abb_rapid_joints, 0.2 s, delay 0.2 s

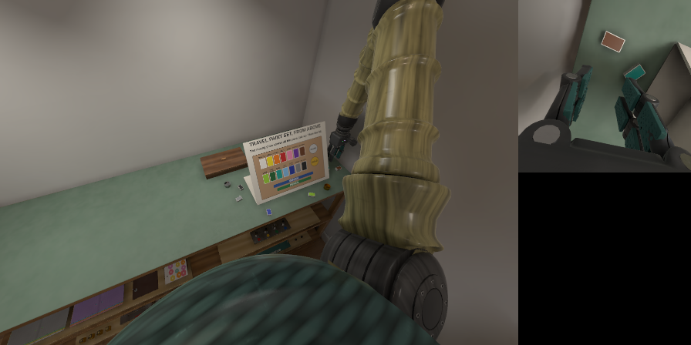R joints 136 39 -38 94 6 -31 128, 502 -795 61, -2 0 -100, 9 100 0, 44. Torso joints 660. Base. Head -33 48. Camera 116 -45 727, 56 -37 -74, -55 -83 0
MoveAbsJ [136.2,38.8,-38.0,94.4,6.2,-30.8,128.0], vmax, fine, tool0;
g_MoveTo 44.4;
Set_torso [659.5];
Set_base [0.0,0.0,0.0];
Set_head [-33.5,47.6];

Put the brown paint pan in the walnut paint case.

MoveAbsJ [141.1,41.5,-42.9,101.4,6.1,-25.0,129.9], vmax, fine, tool0;
